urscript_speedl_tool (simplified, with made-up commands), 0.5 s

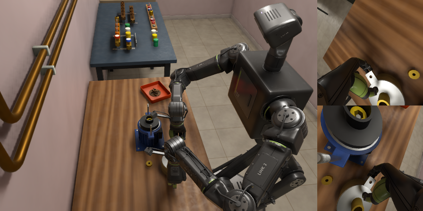R 91 935 755, 2 79 -61, 11 60 79, 48, tips 15 15 124, 23 78 126, 7 78 125, -10 40 66, -21 39 60. L 82 936 619, 12 79 60, 1 -60 80, 49, tips 15 -15 124, 24 -79 126, 6 -78 125, -10 -40 66, -21 -39 59. Base. Camera 1772, 1 66 75, 100 -2 0

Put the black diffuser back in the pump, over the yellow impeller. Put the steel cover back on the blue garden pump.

right: speedl(in_tool([0.000, 0.003, -0.002, 0.00, 0.00, 0.00]), a=5)
right: rq_move(128)
right: set_thumb([0.000, 0.000, 0.000])
right: set_index([0.000, 0.000, 0.000])
right: set_middle([0.000, 0.000, 0.000])
right: set_ring([0.000, 0.000, 0.000])
right: set_little([0.000, 0.000, 0.000])
left: speedl(in_tool([0.002, 0.004, 0.003, 0.00, 0.00, 0.00]), a=5)
left: rq_move(125)
left: set_thumb([0.000, 0.000, 0.000])
left: set_index([0.000, 0.000, 0.000])
left: set_middle([0.000, 0.000, 0.000])
left: set_ring([0.000, 0.000, 0.000])
left: set_little([0.000, 0.000, 0.000])
set_base([0.000, 0.000, 0.000])
